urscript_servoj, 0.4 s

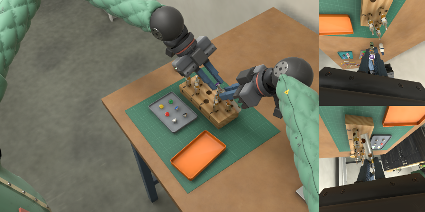R joints 93 32 -90 95 -45 68 -66, 737 63 147, -38 64 -67, -86 -51 0, 13. L joints 110 53 -103 121 94 -45 -15, 720 92 174, 34 -57 -74, 94 19 29, 15. Torso joints 501. Camera 365 -438 869, 21 60 -77, 89 -45 -11
servoj([1.6296, 0.5614, -1.5657, 1.6621, -0.7779, 1.1814, -1.1518]) # right
rq_move(224) # right
servoj([1.9130, 0.9285, -1.7964, 2.1195, 1.6358, -0.7802, -0.2622]) # left
rq_move(221) # left
set_torso([0.501])

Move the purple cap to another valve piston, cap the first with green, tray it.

servoj([1.6314, 0.5606, -1.5668, 1.6629, -0.7799, 1.1809, -1.1503]) # right
rq_move(255) # right
servoj([1.9440, 0.9216, -1.8299, 2.1170, 1.6485, -0.7659, 0.6357]) # left
rq_move(255) # left
set_torso([0.500])
